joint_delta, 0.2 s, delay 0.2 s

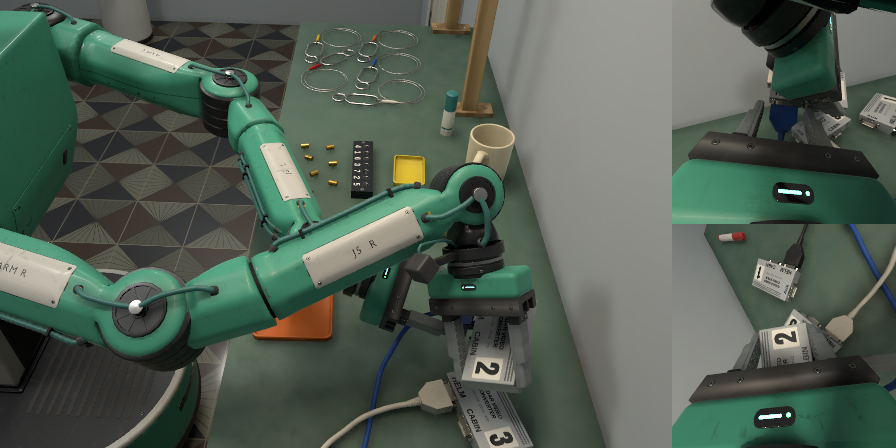R joints 86 19 -63 47 27 -105 136, 836 -369 114, 20 -62 -76, -77 38 -51, 65. L joints 85 -17 -91 49 6 -52 71, 813 -274 111, 95 -26 -16, -29 -92 -27, 57. Torso joints 380. Camera 669 -753 696, -3 73 -68, 100 5 1

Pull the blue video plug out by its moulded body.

R499500502499502500502490 L498495499487499508500500 T501
